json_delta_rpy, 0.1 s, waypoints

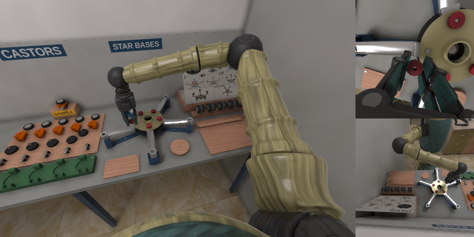R 726 -37 129, -1 0 -100, -10 -99 0, 26. Base. Head -24 42. Camera 127 -35 624, 68 -30 -66, -40 -91 0

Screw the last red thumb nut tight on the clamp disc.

{"arm": {"position": {"x": 12.0, "y": -11.7, "z": 7.0}, "rotation": {"roll": -0.4, "pitch": -0.5, "yaw": 4.9}, "grip": 0.15}, "base": {"forward": -0.1, "left": 0.0, "turn_left": 0.0}, "head": {"pan": 0.1, "tilt": 0.0}}
